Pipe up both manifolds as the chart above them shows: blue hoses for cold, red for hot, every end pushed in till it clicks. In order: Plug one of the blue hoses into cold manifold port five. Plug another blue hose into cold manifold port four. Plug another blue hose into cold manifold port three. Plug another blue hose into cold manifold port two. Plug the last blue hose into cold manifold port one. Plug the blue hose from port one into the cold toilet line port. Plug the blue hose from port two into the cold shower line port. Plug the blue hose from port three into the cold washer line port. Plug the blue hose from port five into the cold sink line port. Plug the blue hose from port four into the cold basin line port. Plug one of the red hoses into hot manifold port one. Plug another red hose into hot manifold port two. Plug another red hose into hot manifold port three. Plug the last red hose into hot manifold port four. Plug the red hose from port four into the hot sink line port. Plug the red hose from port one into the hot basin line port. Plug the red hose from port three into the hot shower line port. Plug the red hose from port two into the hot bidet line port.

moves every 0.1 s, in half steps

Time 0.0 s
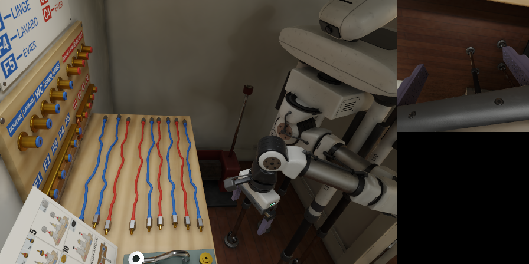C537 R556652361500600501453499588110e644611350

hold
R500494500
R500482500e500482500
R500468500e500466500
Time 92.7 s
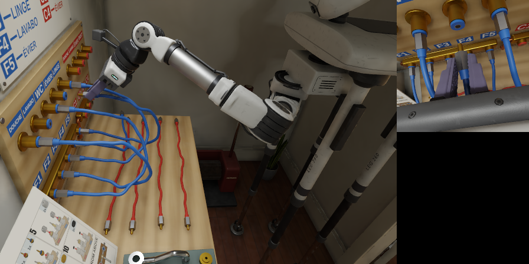C537 R437596408432573492488500599016e557585381

R477514498
hold
hold
R500502500
hold
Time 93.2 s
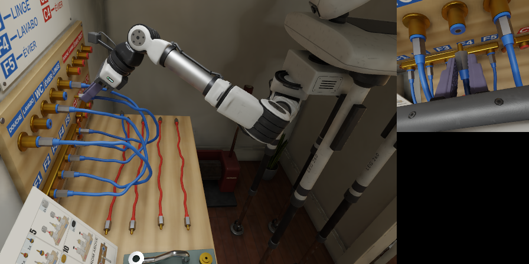C537 R436598408432573492488500599016e555586382

hold
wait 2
R498502501
hold
R500500500
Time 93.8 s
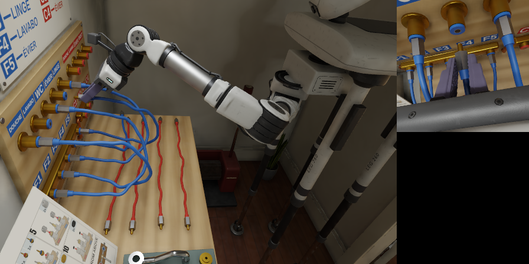C537 R435598408432573492488500599016e555586382

hold
R493496499
R477494498
R470494497
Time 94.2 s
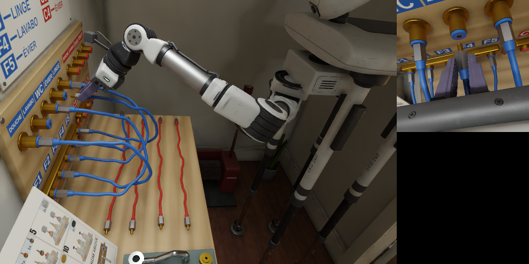C537 R432597407432573492488500599016e553586383

R474496497
R480498496
R481500498
R479500497499498503500
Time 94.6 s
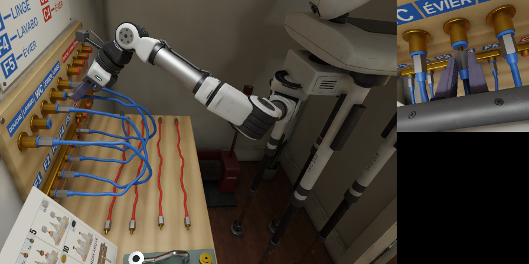C537 R429597407433574492488500599016e549586385

R478500495
R480500496
R476502496
R475502494
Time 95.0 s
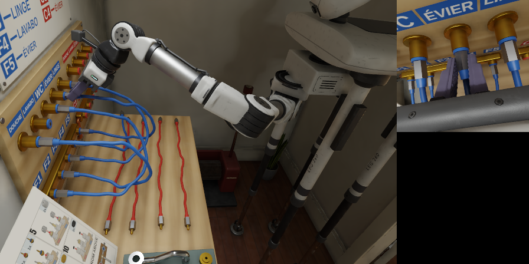C537 R427597407433574492488500599016e547586387

hold
hold
R494498496e507494497
R504496498e516492492
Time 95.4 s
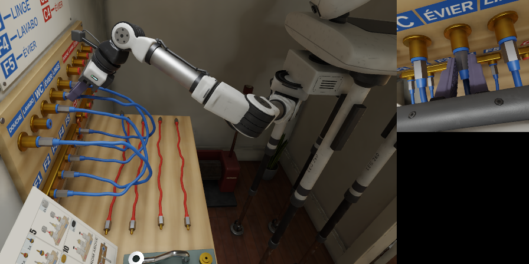C537 R427597407433574492488500599016e547586387

R506496499
hold
hold
R503498501
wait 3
R500498500
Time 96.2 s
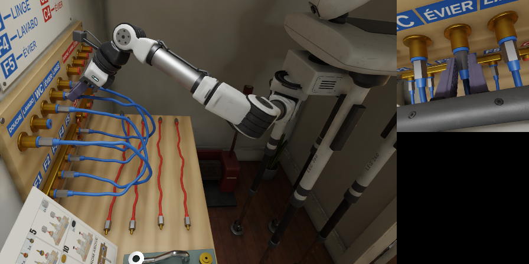C537 R427597407432573492488500599016e548585386

hold
hold
hold
R500500500
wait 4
R500500500500500500513
hold
hold
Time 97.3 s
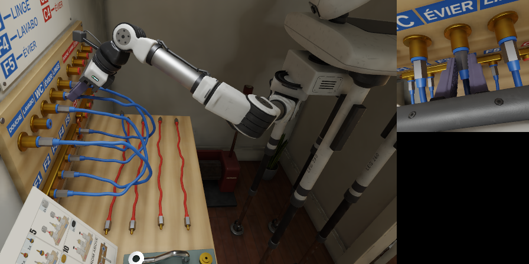C537 R427597407432573492487500599016e548586386

hold
hold
hold
R509492500
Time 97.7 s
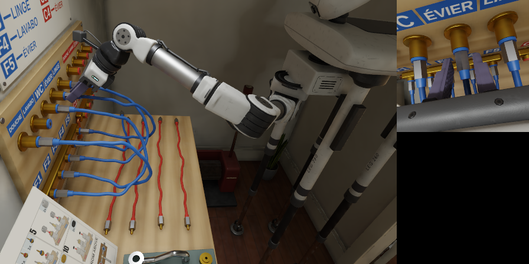C537 R427597407432573492488500599029e548586386

R526474503
R546462522500508500500
R559466558501520497500
R564480591500532496500e527492487
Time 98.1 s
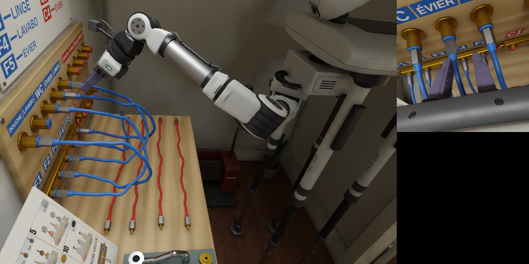C537 R437591415432573498496500600029e553584384

R566496617499540494500e517500489
R563512630499546494500e505510493
R555534631499550494500e489528496
R541556627499554494500e476540501
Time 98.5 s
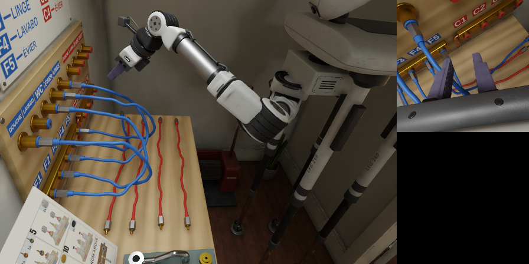C537 R449595440437576518529501596029e554585382

R526578623499554494500e462556505
R515594617499554494500e454564511
R508602612497552495500e446566522
R506604608497552495500e448566525
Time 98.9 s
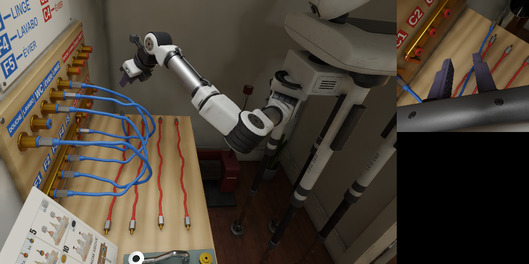C537 R452611461449578536558500581029e545597384

R502606606496552495500e442562537
R493606601496554495500e439562548
R478608597496556497500e431568560
R463608589496556497500e427562578
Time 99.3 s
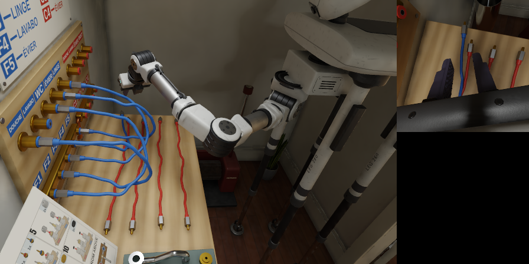C537 R450633482469580550585500553029e532611394

R451610582495558498500e426554594
R447610575495552498500
R455606564496542500500
R468592549496528502500
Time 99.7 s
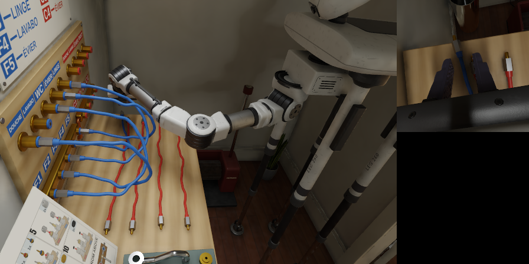C537 R439658500492583556599500516029e519622413

R482566531498514501500
R492540515e492512520
R497518504
hold
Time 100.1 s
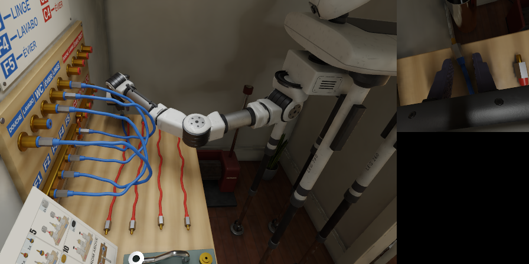C537 R437666503493583556599500512029e516626419

hold
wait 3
R500498500
hold
hold
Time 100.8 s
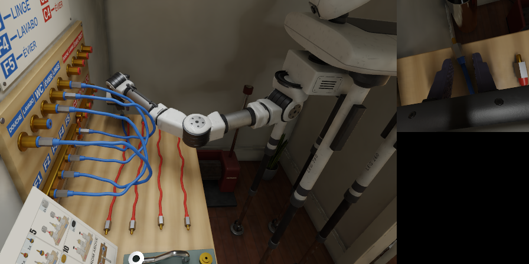C537 R437665502493583556599500512029e516626419

hold
R496514506503492501500
R489528514503482501500
R486544522504476500500
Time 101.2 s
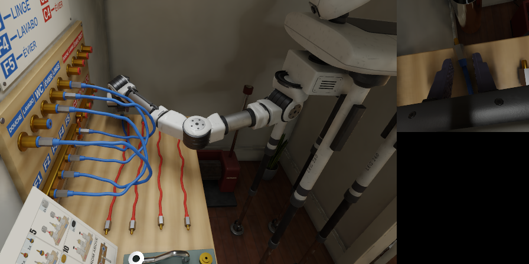C537 R436668504490582556598500518029e517628419

R486550527503478501500
R490548525503486501500
R492534520501494502471
R495518509
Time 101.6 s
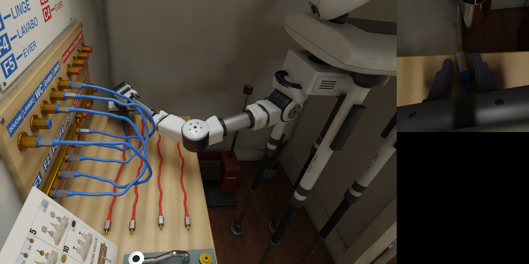C537 R434677509483581556596500529029e517633421

R499506503
hold
hold
hold
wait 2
